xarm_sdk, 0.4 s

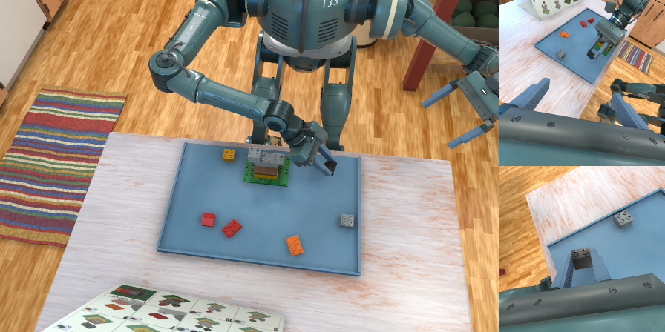R 450 112 838, 14 66 -74, 97 -22 -1, 31. L 380 348 977, 33 -69 -64, -90 -44 1, 110. Base. Camera 974 49 1735, -48 -14 -87, -18 98 -6
right.set_servo_cartesian([450.4, 111.6, 838.0, -179.0, -42.5, 76.4])
right.set_gripper_position(237)
left.set_servo_cartesian([380.2, 348.5, 977.1, 179.2, -50.1, -63.5])
left.set_gripper_position(850)
base.move(0.0, 0.0, 0.0)

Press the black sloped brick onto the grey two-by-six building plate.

right.set_servo_cartesian([448.7, 17.8, 873.5, -179.2, -42.6, 86.2])
right.set_gripper_position(0)
left.set_servo_cartesian([380.3, 348.2, 977.2, 179.2, -50.1, -63.5])
